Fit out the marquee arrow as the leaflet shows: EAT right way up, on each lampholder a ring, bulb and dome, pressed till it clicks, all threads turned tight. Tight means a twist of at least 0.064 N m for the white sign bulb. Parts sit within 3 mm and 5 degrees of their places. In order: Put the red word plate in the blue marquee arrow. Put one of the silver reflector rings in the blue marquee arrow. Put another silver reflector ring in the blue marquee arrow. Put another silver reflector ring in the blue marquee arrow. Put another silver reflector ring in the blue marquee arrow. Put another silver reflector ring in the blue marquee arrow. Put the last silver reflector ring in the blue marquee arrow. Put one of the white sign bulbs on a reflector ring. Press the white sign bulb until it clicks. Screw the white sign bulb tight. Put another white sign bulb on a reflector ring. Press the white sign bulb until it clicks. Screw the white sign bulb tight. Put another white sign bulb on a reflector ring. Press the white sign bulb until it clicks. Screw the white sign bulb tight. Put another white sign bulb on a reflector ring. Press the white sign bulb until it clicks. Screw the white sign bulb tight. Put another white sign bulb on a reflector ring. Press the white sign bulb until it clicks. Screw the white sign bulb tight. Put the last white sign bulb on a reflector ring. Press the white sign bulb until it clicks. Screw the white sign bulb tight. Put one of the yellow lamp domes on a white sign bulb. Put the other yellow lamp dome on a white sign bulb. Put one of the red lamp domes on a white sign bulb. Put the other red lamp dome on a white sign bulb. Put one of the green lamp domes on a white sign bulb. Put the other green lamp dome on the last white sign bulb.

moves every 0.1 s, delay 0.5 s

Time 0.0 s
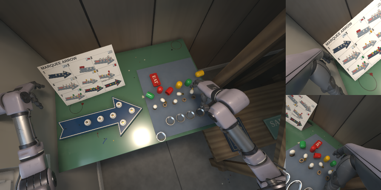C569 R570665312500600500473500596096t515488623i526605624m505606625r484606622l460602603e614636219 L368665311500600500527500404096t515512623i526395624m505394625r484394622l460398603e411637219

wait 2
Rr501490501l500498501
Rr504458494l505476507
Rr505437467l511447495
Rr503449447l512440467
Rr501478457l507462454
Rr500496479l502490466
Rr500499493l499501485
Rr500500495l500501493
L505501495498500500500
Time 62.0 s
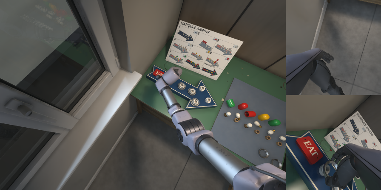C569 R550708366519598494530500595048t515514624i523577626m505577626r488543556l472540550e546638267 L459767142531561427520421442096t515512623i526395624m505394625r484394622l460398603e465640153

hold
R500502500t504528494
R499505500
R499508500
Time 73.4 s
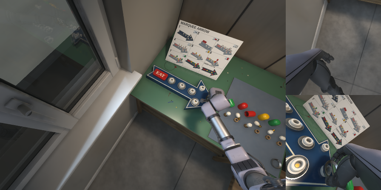C569 R609710329519598494530500596047t515515624i523577625m505578625r488543556l472540551e597643229 L459767142531561427520421443096t515512623i526395624m505394625r484394622l460398603e465640153

R503502499500500502500
R504501499502500508500
R505501499504500513500
R504503498504500513500
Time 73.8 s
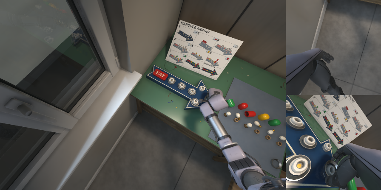C569 R609713330519598494530500596047t515515624i523577625m505578625r488543556l472540551e595644231 L459767142531561427520421442096t515512623i526395624m505394625r484394622l460398603e465640153

R502505499503500509500t501521497i499490499m500489498
R500506500t500507500i500497500m500496500
R499506501t500499500i500501500m500501500
R499504500
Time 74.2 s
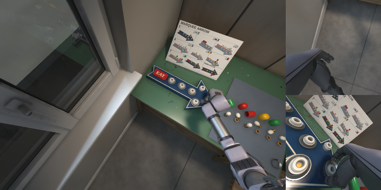C569 R610715330511599496530500596047t515515624i523577625m505578625r488543556l472540551e597643230 L459767142531561427520421443096t515512623i526395624m505394625r484394622l460398603e465640153

R500502500i500501500
Rt500500499i500501500m500501500
Rt500498500i500503500m500503500
Rt500494500i501506500m500507500r500499503l500499502
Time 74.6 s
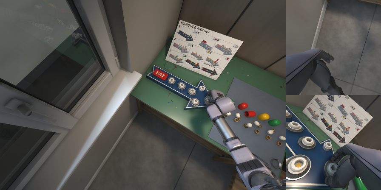C569 R610717329501600499530500596049t515514625i523578625m505579626r488543556l472540551e601641229 L459767142531561427520421443096t515512623i526395624m505394625r484394622l460398603e465640153

Rt500492500i501507500m500510500r500498506l500499504
Rt500495500m500509500r500497507l500499504
Rt500498500r500499506l500499505
R501494499m500503499r500500504l500499504
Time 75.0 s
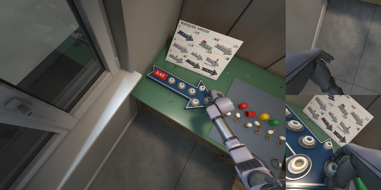C569 R610718330501600499530500596052t515512624i523580625m505580625r488543556l472540551e600641230 L459767142531561427520421443096t515512623i526395624m505394625r484394622l460398603e465640153

R503486496500501500500t500501500m500499500l500499504
R511482488500504500500m500497500
R519483479500508501500i500501500r500500501
R527487470500512500500
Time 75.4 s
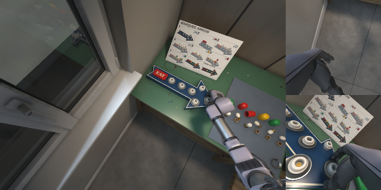C569 R610718330501600499530500596068t515505624i524587625m505590625r489540562l473539555e600641230 L459767142531561427520421443096t515512623i526395624m505394625r484394622l460398603e465640153

R533491464500514500500
R535495461500514500500
R536496460500514500500
R535498460500515500500
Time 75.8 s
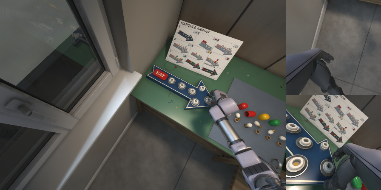C569 R613712326501600500534500594067t515506624i524587625m505589625r489540565l473538559e605639226 L459767142531561427520421443096t515512623i526395624m505394625r484394622l460398603e465640153

R535499461500515501500
R536500460500515501500
R536500460500515500500
R536501460499515500500
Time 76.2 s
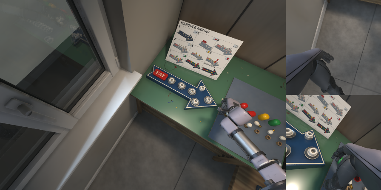C569 R627708310501600500552500585067t515506624i524588625m505588625r489540566l473538559e618628216 L460767142531561427520421443096t515512623i526395624m505394625r484394622l460398603e465640153

R535502460499515500500
R536501460500515500500
R535502460500515500500
R536502460500515500500
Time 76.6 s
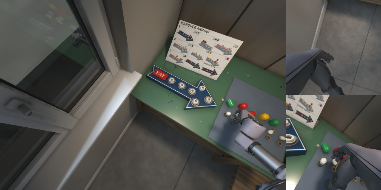C569 R643708293500600500570500572067t515506624i524588625m505588625r489540566l473538559e630614209 L460767142531561427520421443096t515512623i526395624m505394625r484394622l460398603e465640153

R536502460500515500500
R535502461500515499500
R535504460500515500500
R536505459499515500500
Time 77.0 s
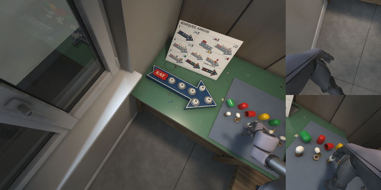C569 R658708276500600500584500555067t515506624i524588625m505588625r489540566l473538559e636602206 L459767142531561427520421443096t515512623i526395624m505394625r484394622l460398603e465640153

R535505461499515500500
R535507460500515499500
R535508460500515499500
R532509463500514500500
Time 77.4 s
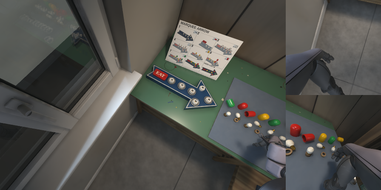C569 R673709259500600500594500534067t515506624i524588625m505588625r489540566l473538559e638596204 L459767142531561427520421443096t515512623i526395624m505394625r484394622l460398603e465640153

R528509469500512500500
R520508478500508499500
R510506488499504499500
R504505495499502499500
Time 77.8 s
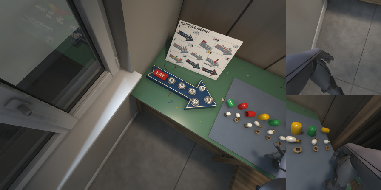C569 R689712241500600500599500513067t515506624i524588625m505588625r489540566l473538559e637597200 L459767142531561427520421442096t515512623i526395624m505394625r484394622l460398603e465640153

hold
R501501500
R501501500500500500500
hold
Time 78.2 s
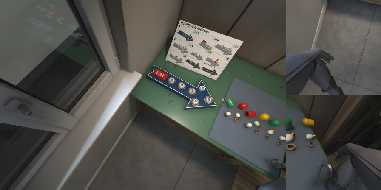C569 R699716230500600501600500498067t515506624i524588625m505588625r489540566l473538559e633604199 L459766142531561427520421443096t515512623i526395624m505394625r484394622l460398603e465640153

hold
R499505502
R499511503
R499516504
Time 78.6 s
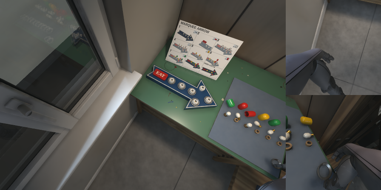C569 R700717229500600500600500496067t515506624i524588625m505588625r489540566l473538559e631607199 L460767142531561427520421443096t515512623i526395624m505394625r484394622l460398603e465640153

R499518505t500502500i500498500m500498500
R499514504t500506500i499495500m500495500
R499508502t500509500i499491500m500492500
R500504500t500511500i499490500m500490500
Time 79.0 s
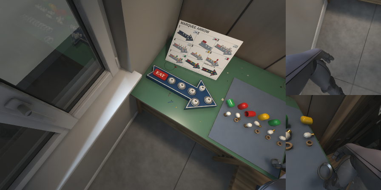C569 R700718230500600500600500496067t515506624i524588625m505588625r489540566l473538559e631608200 L460767142531561427520421443096t515512623i526395624m505394625r484394622l460398603e465640153

Rt500511500i499489500m500489500
Rt500499500i500499500m500499500
Rt501509499i500497499m500497499r500500499l500500499
Rt501520497i499493499m500493498r500500497l500500497
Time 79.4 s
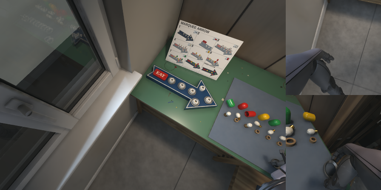C569 R700725231500600500600500496060t515509624i524584625m505585625r489540566l473538559e626617204 L459767142530561427520421442096t515512623i526395624m505394625r484394622l460398603e465640153

Rt502527494i499488498m500489497
Rt502525495r500500497
Rt502526495i499485498m500486497r500500497l500500498
R501500501l500500498
Rr500500497l500500498
